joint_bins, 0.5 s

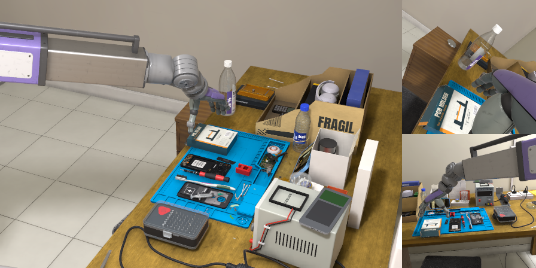R joints 66 78 205 31 -53 -57, 434 -639 88, 0 0 -100, 93 -38 0, 93, tips 15 -16 119, 21 110 115, 4 111 119, -13 112 116, -28 108 94. Torso joints 597. Camera -850 -868 881, 83 15 -54, 18 -98 0

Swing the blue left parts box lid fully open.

125 117 156 140 122 94 255 128 128 128 128 128 128 128 128 128 128 128 128 128 128 128 128
